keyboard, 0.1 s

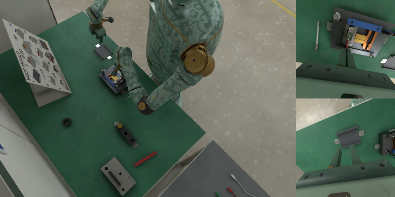R -193 1049 869, 1 100 1, 60 0 -80, 28. L -34 1100 650, 1 100 0, -68 1 73, 3. Base. Camera 1162, 9 90 42, 99 -10 0

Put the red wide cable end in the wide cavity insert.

L> f1 x3
